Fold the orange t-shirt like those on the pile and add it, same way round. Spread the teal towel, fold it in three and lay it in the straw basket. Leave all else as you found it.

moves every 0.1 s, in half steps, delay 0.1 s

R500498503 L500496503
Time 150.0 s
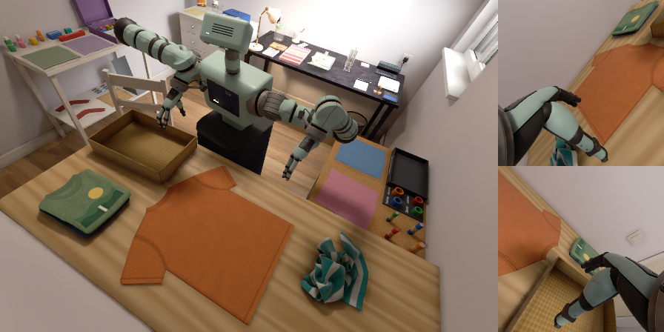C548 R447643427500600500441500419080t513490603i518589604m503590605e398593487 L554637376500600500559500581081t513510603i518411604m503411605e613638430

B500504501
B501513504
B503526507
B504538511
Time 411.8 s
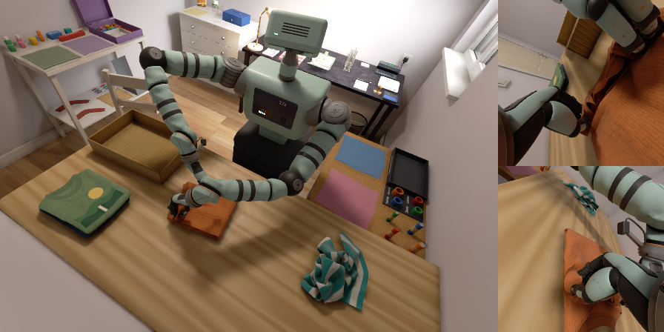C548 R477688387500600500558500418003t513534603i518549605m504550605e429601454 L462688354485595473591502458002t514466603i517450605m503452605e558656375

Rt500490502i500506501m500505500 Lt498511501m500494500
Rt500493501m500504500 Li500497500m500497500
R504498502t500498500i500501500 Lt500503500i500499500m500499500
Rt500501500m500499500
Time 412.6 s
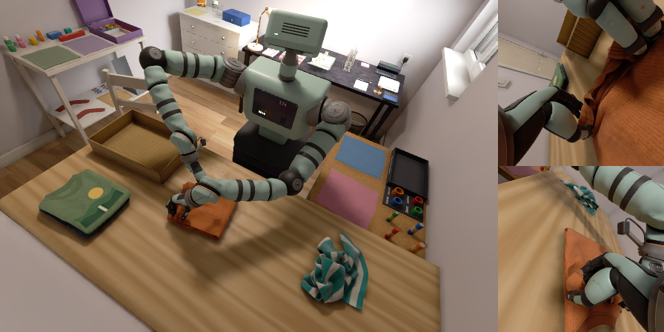C548 R476689387500600500558500418022t513522605i518557605m503557605e429601455 L462688354485595473591502458022t513478604i518443605m503443605e557656376

hold
L504496502t500501500
Rt500497500i500503500m500503500 Lt500503500i500497500m500498500
hold
Ri500502500m500502500 Lm500498500
Rt501500500i500499500m500499500
Rt500498500i500501500m500501500 Lt500503500i500499500m500498500
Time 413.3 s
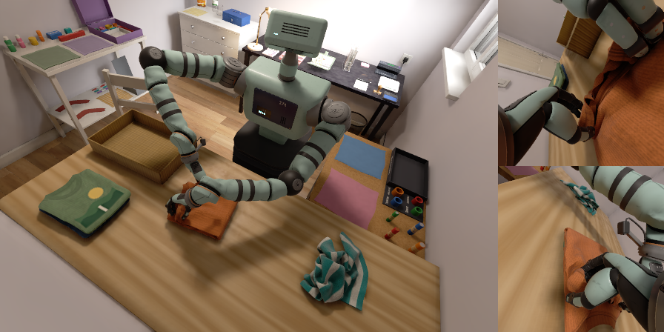C548 R476689387500600500558500418028t513519605i518560605m503559605e429601455 L462688354485595473591502458028t512481604i518440605m503440605e557656376

hold
Rm500502500 L501498502
hold
hold
L504496502
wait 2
R506498501
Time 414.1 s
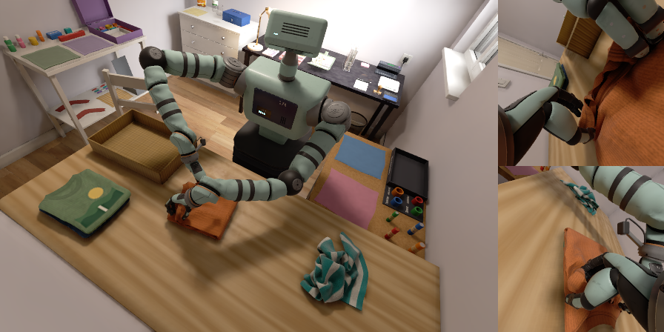C548 R476689387500600500558500418031t512517605i518561605m503561605e429601455 L462689354485595473591502458031t512483604i518439605m503438605e557656376

R507498499
hold
hold
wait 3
R504482502t500499500i500502500m500502500e506486498 L504480502t500501500i500498500m500499500
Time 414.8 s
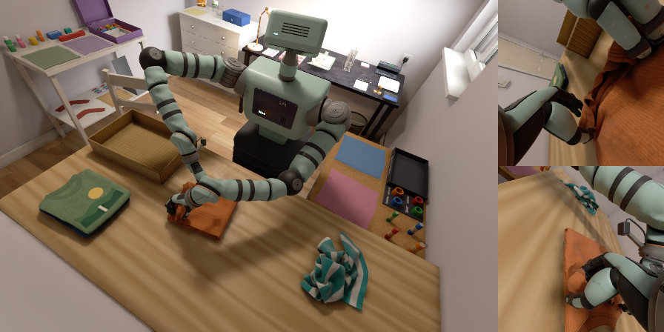C548 R477689387500600500558500418031t512517605i518561605m503561605e429601454 L462689354485595473591502458031t512483604i518439605m503438605e557656376

R506464501t500498500i500503500 L504462502t500503500i500497500m500497500
R508452501t500496500i500504500m500504500 L507452502t500504500i500496500m500496500
R508450501501498502500t500498500i500502500m500502500 L511448501i500498500m500498500
R510462497502492503500t500496500i500503500m500504500 L514460499506498498500t501504500i500497500m500497500
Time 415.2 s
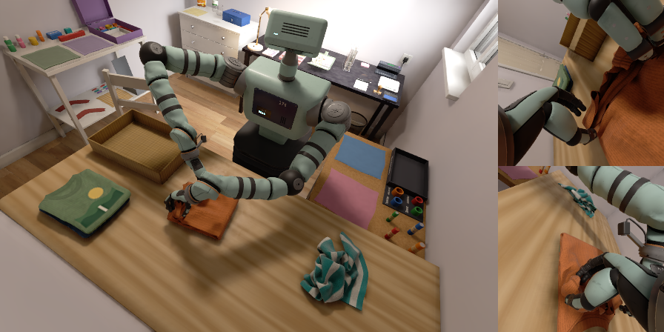C548 R477682387500600500558499418035t512516605i518564605m503563605e430597456 L462682355485595473591502458036t512485604i518436605m503436605e557654374

R518476494502484503500t500498500m500502500 L518476496512498499500
R524484492502480503500t500496500i500504500m500503500 L525484490514496499500t500503500i500497500m500497500
R530486487502478503500t500498500i500502500 L533486484514496499500
R539488485502478503500t500496500i500503500m500503500 L542488482514496499500t500503500i500497500m500497500
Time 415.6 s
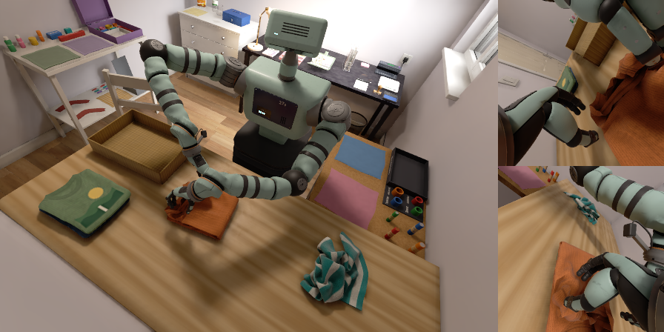C548 R480676386498600501566502425042t512512605i518567605m503567605e431596455 L465676354487597479592504460043t513488604i518433605m503433605e559652372

R545490483502480503500 L551488481514496499500
R550490479502480503500t501496500i500503500m500503500 L559488475513496497500t500503500i500496500m500497500
R556490477502480503500 L564490471513496497500i500498500
R562492475502480503500t500497500i500503500m500503500 L569490469514496499500t500503500i500497500m500497500
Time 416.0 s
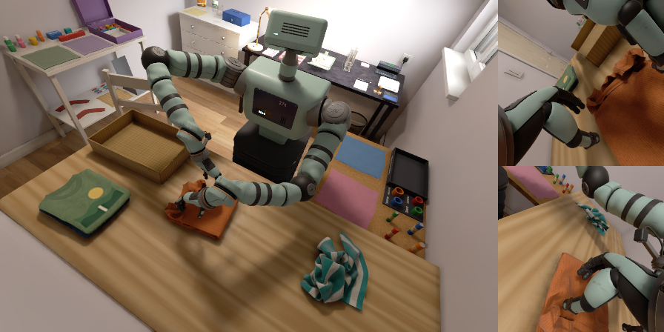C548 R489674381495600503577506437048t512509605i518570605m503570605e434598447 L476674349488599489593507464048t513491604i518430605m503430605e567653368

R565494472502480503500i500503500m500503500e541506442 L575494467514496499500
R565496472502482503500t500497500i500503500m500503500 L574494468512496499500t500503500i500497500m500497500
R560496476502484503500i500503500m500503500 L566496471510496497500
R545496483501488502500 L551496478509496498500t500502500i500498500m500498500
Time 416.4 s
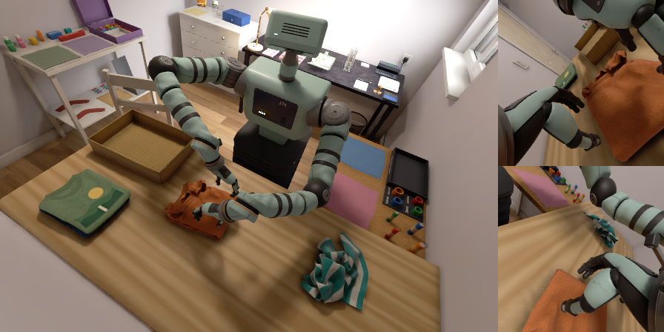C548 R505674374492600505587510451055t513506605i518573605m503573605e445600433 L494673341489599500594510468055t512494604i518427605m503427605e581655363

R530496489498492501500i500501500m500501500 L535496486
R515496496 L516496495502500499500
hold
L500498503
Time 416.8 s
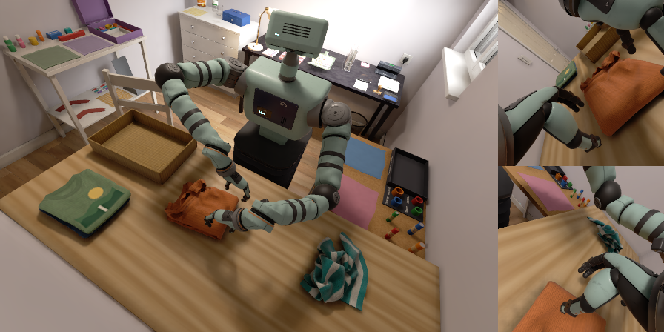C548 R510673372490599505589511456057t513504605i518575605m503575605e448601430 L500673338490599503595511470057t512495604i518426605m503426605e585655362

hold
hold
hold
R500498503 L500496503
R497498502 L498496504
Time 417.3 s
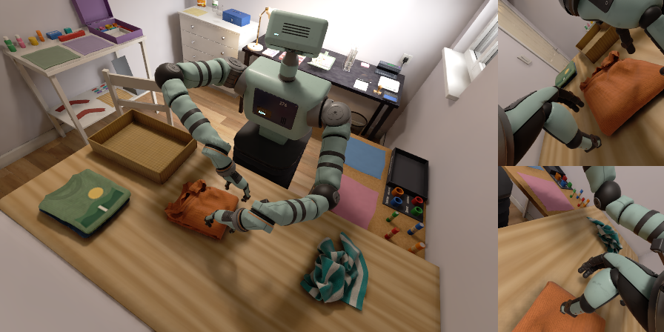C548 R510673372490599504589511456058t513504605i518575605m503575605e448601430 L500673338490599503595510470057t512495604i518426605m503426605e585655362

hold
hold
hold
hold
R500498500498502501500
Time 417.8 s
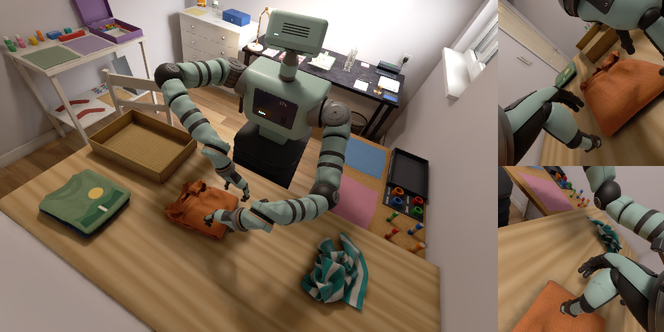C548 R510673372490599504589511455058t513504605i518575605m503575605e448601430 L500673338490599503595510470057t512495604i518426605m503426605e584655362

R497500490494508502500
R494502476488514504500
R492504463482518506500
R492502453476520506500
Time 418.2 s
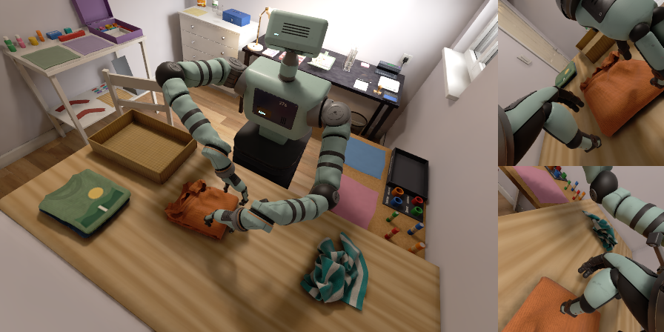C548 R509674367488599499585510448058t513504605i518575605m503575605e449600430 L500673338490599503595510470057t512495604i518426605m503426605e584655362

R495496448470518503500e521486488
R499488447466514499500e523484490
R508484455467508493500e528476491
R518482468470498488500e531474491
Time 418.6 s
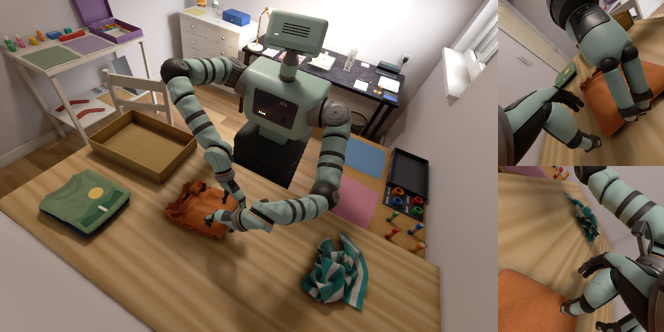C548 R508674355487597479578497437058t513504605i518575605m503575605e454596428 L500673338490599503595510470057t512495604i518426605m503426605e584655362

R527482486479486486500e534472491
R529488508492476486500e535476490
R525498529504472489500
R513508546516472495500e536474495
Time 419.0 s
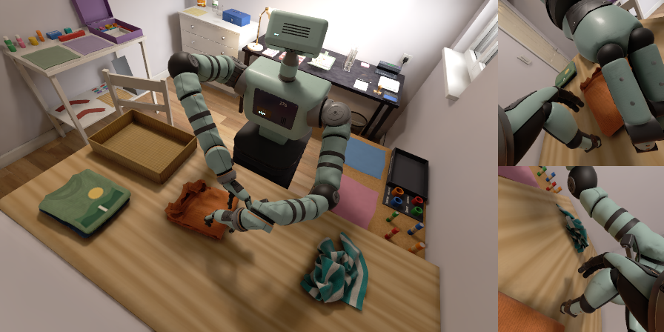C548 R514671352500594467584482448058t513504605i518575605m503575605e461589426 L500673338490599503595510470057t512495604i518426605m503426605e585655362

R500514556525472503500e536476495
R487518561532478508500e535478496
R477516558533484513500e532482495
R472512549529488515500e526486498
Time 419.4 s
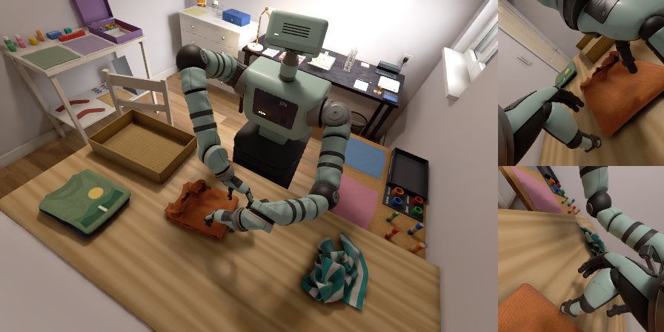C548 R512675367501599490593495463058t513504605i518575605m503575605e469582426 L500673338490599503595510470057t512495604i518426605m503426605e584655362

R474508538524492514500e520492497
R481504525516496511500e513496497
R490500513
R498498504501500502500
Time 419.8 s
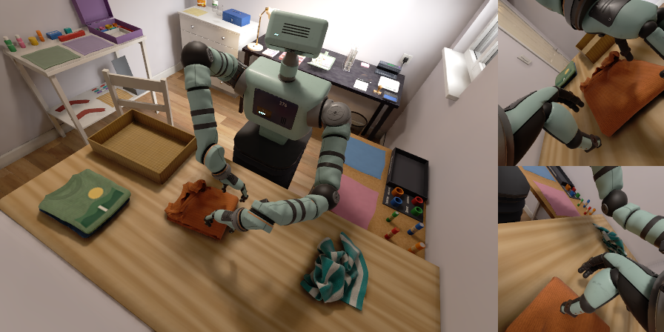C548 R508677373494600502594507467058t513504605i518575605m503575605e472580426 L500673338490599503595510470057t512495604i518426605m503426605e584655362

hold
hold
L501498504
R500500503 L496504505
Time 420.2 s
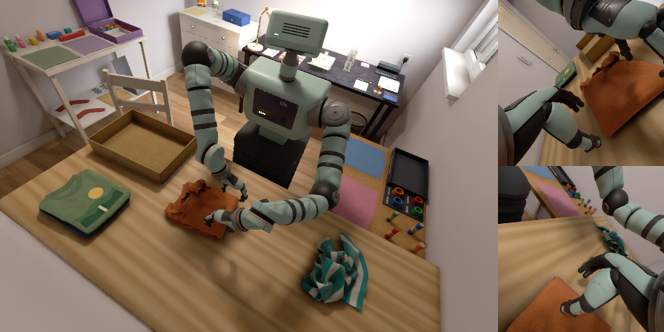C548 R508677372493600502594507467058t513504605i518575605m503575605e472580426 L500673338490599503595510470057t512495604i518426605m503426605e585655362

R500506503t500499500 L493512508t500501500m500499500
R500514503 L490524510500502500500
R500520503i500501500m500501500 L489532509500504500500i500499500
R500524503 L489534509
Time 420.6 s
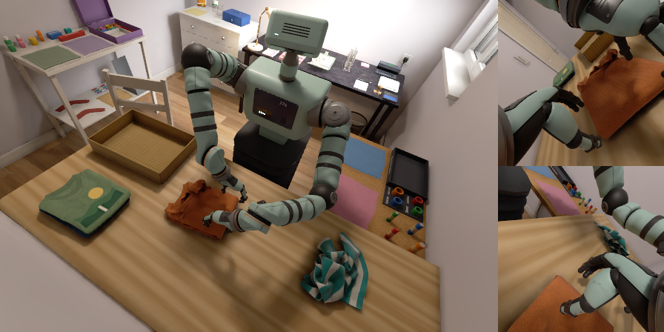C548 R508680372493600503594507467058t513504605i518575605m503575605e472582425 L498678339490599503594510469058t512496604i518426605m503425605e584656364

R500526503 L492534509500502500500
R500526503 L495534506
R501528502 L498534504500502500500
R501528502 L500530503
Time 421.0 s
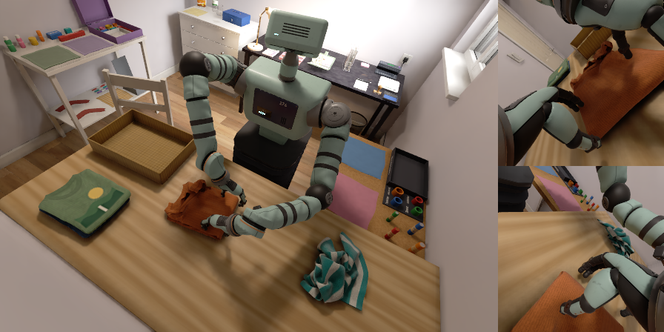C548 R508687372494600503594507467059t513504605i518575605m503575605e471588422 L496687340490599504594510467059t512496604i518425606m503425605e582661366

R500526503 L500524503
R500520503 L500518503
R500512503 L500512503
R500506503 L500504503
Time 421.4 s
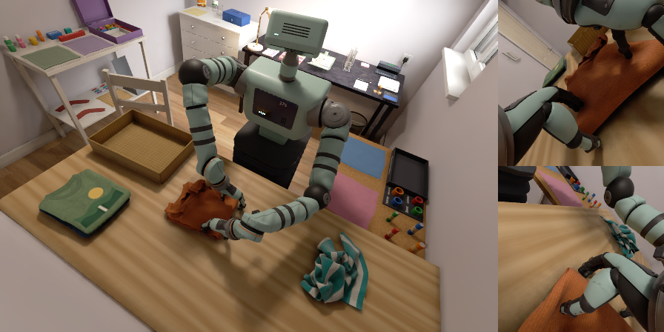C548 R508692372494600503594507467059t513504605i518575605m503575605e470592421 L496692340490599504594510467059t512496604i518425605m503425605e581663368

Li499500500
L501500502
hold
Rt500499499
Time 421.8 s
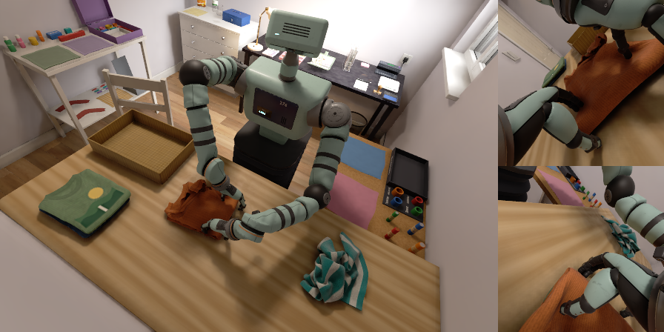C548 R508692372493600503594507467060t512503605i518575605m503575605e470592421 L496692340490599504594511467059t512496604i518424605m503425605e581663368

Ri500499500m500499500 Lt500499500m501500500
R500500503500500500500t500501500 L500498503t500497500i500501500m501501500
R497500502t500508501i500494500m500496500 L497498502498500501500t501492500i500504500m500502500
R495498504501500502500t500504500i500497500m500497500 L497498502500500503500t500497500m500504500
R495498504500500503500t500507500i500497500m500498500 L498498504t500491500i500505500
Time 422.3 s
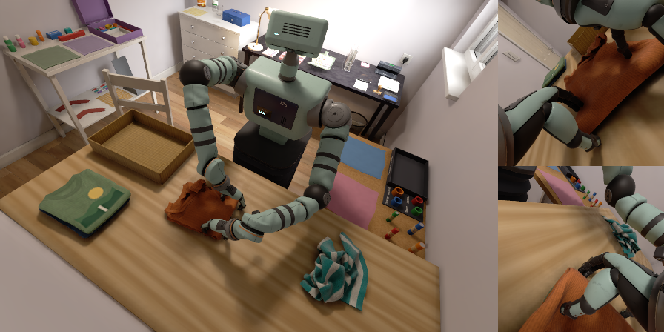C548 R508693372493600503594508467057t512504604i518574605m503574605e470592421 L496692340489599503594511467056t513494604i518425605m504425605e581663368

R498500504500500503500t501513499i500493500m500496500 L498498504501500502500t500499500i500502500
R500500503501500502500t500501500i500499500m500499500 L497498502t500496500i500502500
R500500503501500502500t500507500i500495500m500497500 L497498502501500502500t501490499i500508500m500504500
R497498502500500503500t501516498i499490499m500493499 Lt501480497i500514499m500507499
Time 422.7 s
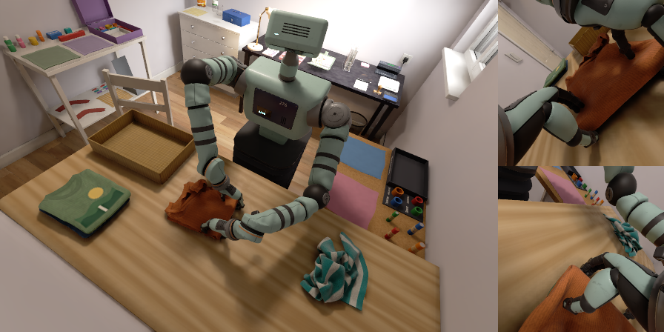C548 R507693373490599503594510467046t513511604i518568605m503570605e472591421 L495692340488599504593513467048t513489604i518428605m503428605e581663368

R497498502501500504500t502526495i499483497m500490498 L500498503500500503500t502476495i499517498m500509499
R497500502t502525494i499484497m500490498 L497498502t501480494i499516497m500510498
R498500504501500502500t502519495i500487497m500491499 L497498502500500503500t501487496i500512497m500509499
R498500504501500502500t501508498i500494499 Lt500497500i500506499
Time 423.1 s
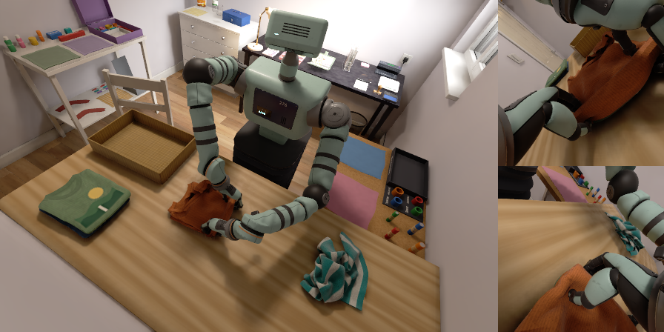C548 R506693373488599504593513467016t513529601i517554603m503560603e474590420 L494692341486599505593515467012t514466600i517443604m503439603e581664369

R500500503501500502500t500502500i500497500m500497501 L500500503501500502500t500501502i500504500m500502501
R500500503502500503500t500500501i500498500 L500500503501500502500t499507502i500501500
R498500504501500504500t500499501i500498500 L497498502501500502500t499512503i500498501m500499501
R495500504t499493502i501503501m500501501 L497498502500500503500t499510503i500497501m500498501
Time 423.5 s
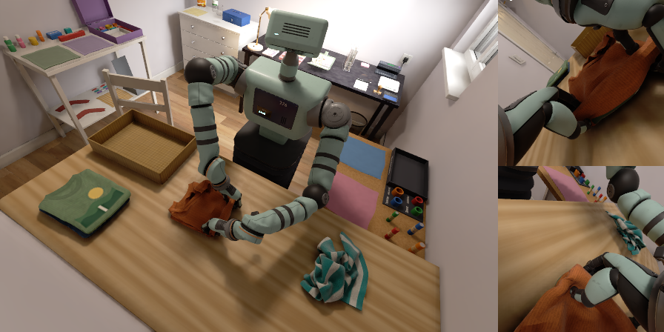C548 R506692373486599505593515467014t513529602i517555604m503557604e475589420 L494692341484599506593517467012t514468602i517445604m503442604e581664369

R495500504501500502500t500496502i500502501 L496500505500500503500t499504502
R494500505502500503500t500502500i500498500m500499500 L496500505501500502500t500495499i500502500m500501500
R495500504501500504500t501511497i500492498m500496499 L495498504501500502500t501485496i500508498m500504499
R497500502t502519493i500486496m500492498 L495498504500500503500t502478492i500513496m500507498
